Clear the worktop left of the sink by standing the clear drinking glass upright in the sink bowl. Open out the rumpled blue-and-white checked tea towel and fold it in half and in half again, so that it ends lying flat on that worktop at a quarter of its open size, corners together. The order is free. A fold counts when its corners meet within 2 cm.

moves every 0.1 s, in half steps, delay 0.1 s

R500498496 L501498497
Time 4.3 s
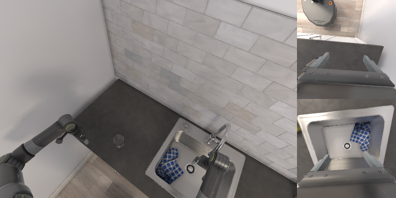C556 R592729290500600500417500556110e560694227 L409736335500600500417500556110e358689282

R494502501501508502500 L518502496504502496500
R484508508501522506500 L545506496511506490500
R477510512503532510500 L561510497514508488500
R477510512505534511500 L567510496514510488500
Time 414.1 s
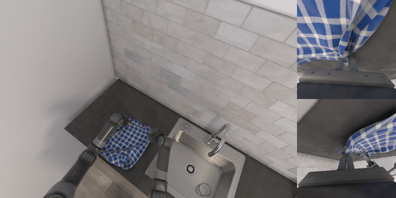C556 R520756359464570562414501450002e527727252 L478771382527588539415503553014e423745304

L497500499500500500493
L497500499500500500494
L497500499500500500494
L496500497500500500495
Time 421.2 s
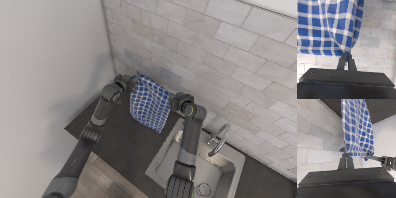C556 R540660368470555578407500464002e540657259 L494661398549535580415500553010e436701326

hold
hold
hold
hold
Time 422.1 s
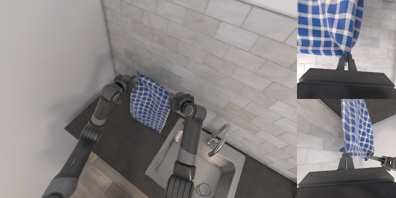C556 R540660368470555578407500464002e540657259 L494661398549535580415500553010e436701326

R492528475500498500500 L491526482498500501500
R491536473 L490530480
R488530470500498500500 L487526478498500501500
R481526465499496498500 L479524470497500504500
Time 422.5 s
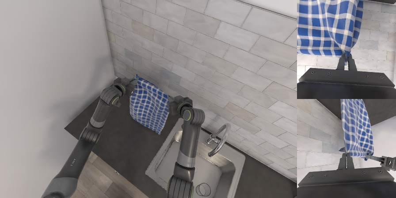C556 R539665365470555578407500463002e544672260 L493665396549535579415500553010e433706325

R477522458499494498500 L475520463497500504500
R475520454497492499500 L473518458496500502500
R474520452497492499500 L472518456495500503500
R473520453497494499500 L470518457496500504500
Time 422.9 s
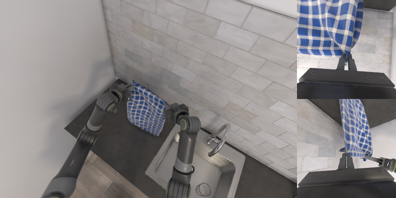C556 R534670358467556576408501460002e545687260 L488671389549538578415500553010e427711325

R473520453497494499500 L470518457496500504500
R472520452497492499500 L469520455494498505500
R469522451497490499500 L467520452494498505500
R471526450497490499500 L467524452494500505500
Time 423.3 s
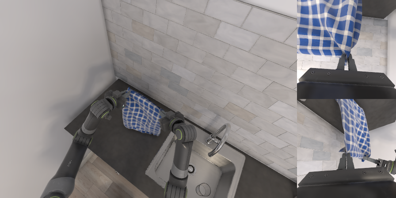C556 R528675348464557573411501455002e544698259 L482675379548542577415500553010e420714324

R471530450497490499500 L468528453491500504500
R471534454496490497500 L469534455491500504500
R473540455496490497500 L470540457492500506500
R473544455496490497500 L471544459492498506500
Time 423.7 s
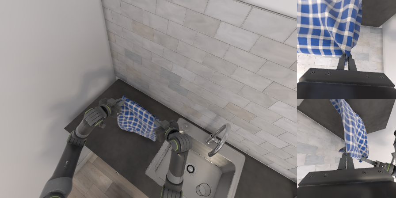C556 R521682339459559570414501449002e541709257 L475682369547548574415501553010e411717322

R474546457496490497500 L473544458492498506500
R478546460495490498500 L474544461492500506500
R480544463495490498500 L476542465492500506500
R482542469496490497500 L480542469494500505500
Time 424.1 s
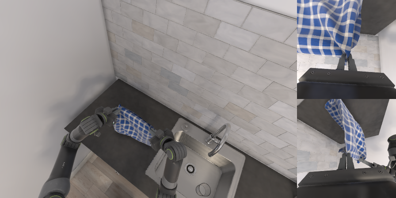C556 R516692330455561566418501443002e536720254 L469692361545554571415500553010e402721319

R486542471496490497500 L482540473494500505500
R488542475496492497500 L484540477492498506500
R488538477496492497500 L485538478492498506500
R495524485496494497500 L491524487
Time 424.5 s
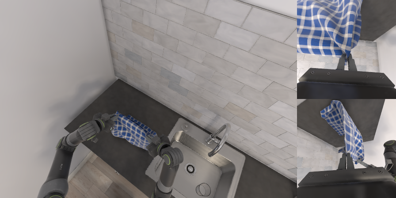C556 R512702325452563561422500438002e530728251 L466702355543560568415500553010e397725316

R498508492
L498498496
hold
hold
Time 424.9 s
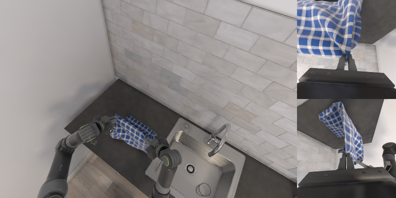C556 R511705323451564559423500436002e529730250 L465705354542562567415500553010e395727314

hold
hold
hold
hold
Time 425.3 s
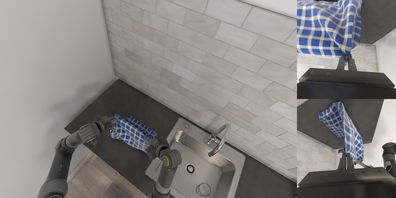C556 R511705323451564559423500436002e529730250 L465705354542562567415500553010e395727315

hold
hold
hold
hold
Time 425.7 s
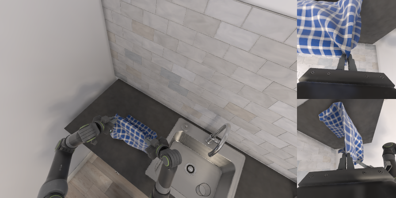C556 R511705323451564559423500436002e529730250 L465705354542562567415500553010e395727314

hold
R515476517500506500500 L513478518497500504500
R529456537502514499500 L526458539494500505500
R537450544503518501500 L534450546490500507500
R536452542503520501500 L533450544492498506500
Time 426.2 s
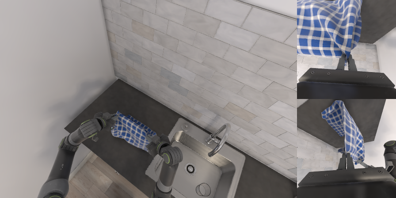C556 R513701327454564562420501440002e532725252 L467701358541564565415500553010e402724318

R532452538502518499500 L528452540494498505500
R528452533502516499500 L522454536494500505500
R524456531503516501500 L520456531494500505500
R523460529503514501500 L520460528494498505500
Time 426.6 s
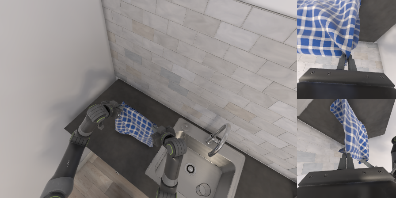C556 R520691337462563568413500451002e537715256 L474691368538570560415501553010e417714324

R525462528502514499500 L521462530496498504500
R525462528502514499500 L521462530496500504500
R525462528500514500500 L520462528496500504500
R523464524500512500500 L520464526496500504500
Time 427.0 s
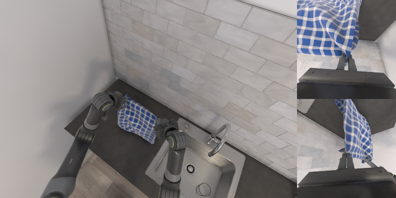C556 R525683344469562572408501460002e539706258 L479683375536575556415501553010e428705326

R515476513502508499500 L512478514
hold
R501494497
L496496497
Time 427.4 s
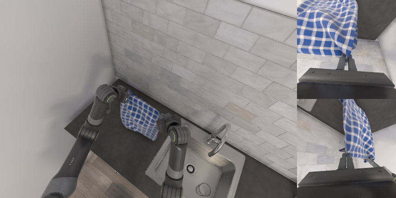C556 R528679348473561574406501466002e540700260 L482679379534577554415500553010e433699327

hold
hold
hold
hold
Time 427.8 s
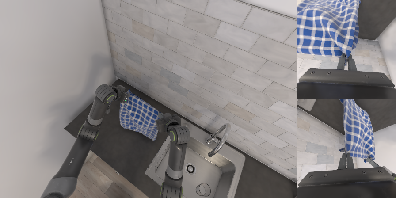C556 R528678348473561574406501466002e540700260 L482679379534577554415500553010e433699327

R502498495
hold
hold
hold
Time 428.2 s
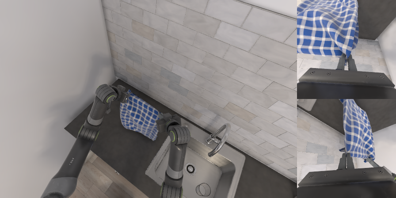C556 R528678348473561574406501466002e540700260 L482679379534577554415500553010e433699327

hold
hold
hold
hold
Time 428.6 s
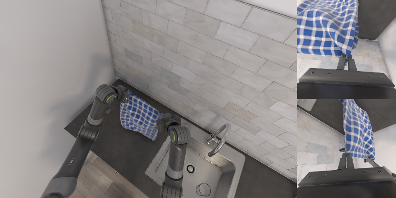C556 R528678348473561574406501466002e540700260 L482679379534577554415500553010e433699327

hold
hold
hold
hold
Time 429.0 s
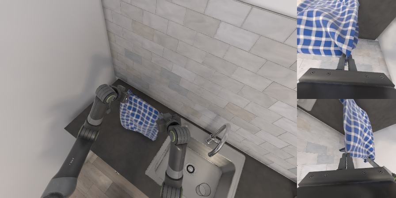C556 R528678348473561574406501466002e540700260 L482678379534577554415500553010e433699327

hold
hold
hold
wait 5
R480510468504492503500 L477510467509498496500
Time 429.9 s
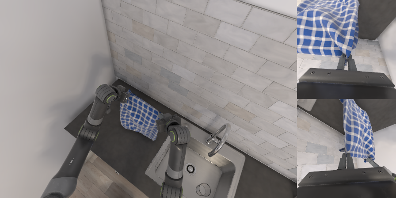C556 R528678348473561574406501466002e540700260 L482678379534577554415500553010e433699327

R457524436509482505500 L454524438517498489500
R449530425511476504500 L444532427519500488500
R449530425509476505500 L446532426519500488500
R453534427509478505500 L451534428519500488500
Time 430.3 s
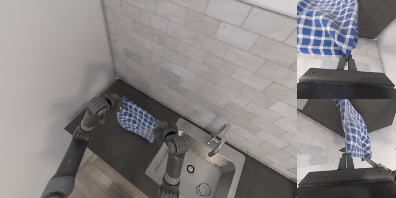C556 R521683338464556574410501456002e538713257 L474683369538568562415500553010e419709326

R457538432509478505500 L455538431519500488500
R458540434507478505500 L456542433519500488500
R459542435507480505500 L457544436519500488500
R466548445507482505500 L465548446515500490500
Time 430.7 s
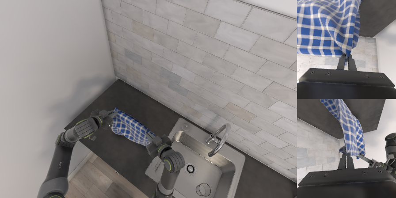C556 R511691323450549571418501442002e531728250 L464692355544555571415500552010e394718319

R476556461504484504500 L474556461511500495500
R495566485497490499500 L492566484497502504500
R507576505492498493500 L506576504485500510500
R519582520488502490500 L517582521479500512500
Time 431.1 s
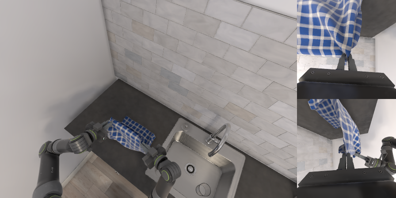C556 R505703316442546567425500434002e523740243 L459704347546549574415500553010e379725308

R522582527488504490500 L520584528480500514500
R524578531491506491500 L524578531482500513500
R528572533491508491500 L526572534482498513500
R531568536489510492500 L528568540483498511500
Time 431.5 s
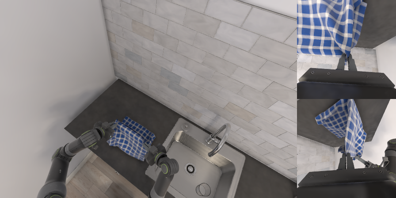C556 R510721322447555565423500436002e520745240 L464722353541563565415500553010e392739304

R533568540490512494500 L530566543483500511500
R535568543492514493500 L532566547486500512500
R536566547492514493500 L534564550486500512500
R536564547490512494500 L534564550486500512500
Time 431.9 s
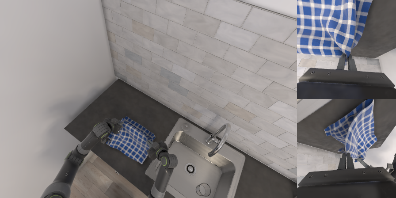C556 R516737332455562565418500443002e521745239 L471738364536575556415501553010e407746302

R536562545490512494500 L535562548485500510500
R536554540492514493500 L530558543487498509500
R532544538495514494500 L527552540489498510500
R528532533496510496500 L524544535493500508500
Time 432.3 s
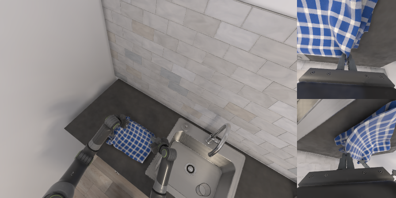C556 R523750342464568564413499451002e525742242 L478752375530584546415501553010e420746304

R526522530496508497500 L520540531496500504500
R525516528498510496500 L519538529496500504500
R522512522499510498500 L517538525496500504500
R515508513 L512530519
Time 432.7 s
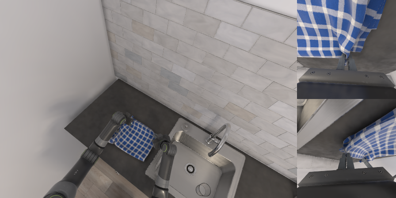C556 R529757350470570565410500457002e528737245 L484763382526588540415500553010e428743306

R509508505 L505524511
R504508500 L501522506
R504506498 L498520505
R504504498499500498500 L496512502
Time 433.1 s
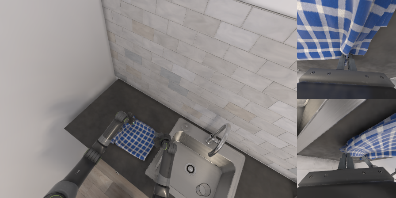C556 R530759353471570565409500459002e529735246 L486769385525588539415500553010e431742306

hold
L496502500
hold
L496502500500498500510
L497502499500498500508
L499502498501498502524
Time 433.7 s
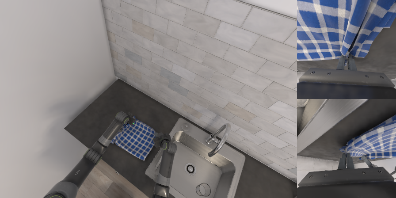C556 R530760353471570565409500459002e530734247 L486771386526588539415501553010e431742306

hold
hold
L498500496500500500500
hold
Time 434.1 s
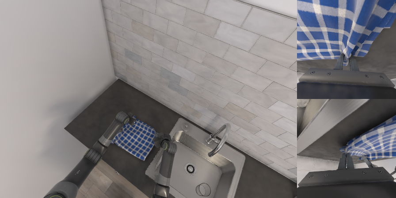C556 R531760353471571565409500459002e530734247 L486771386525588540415500553020e432742306

hold
L499500498500500500511
hold
R500498496 L499498498500500500506
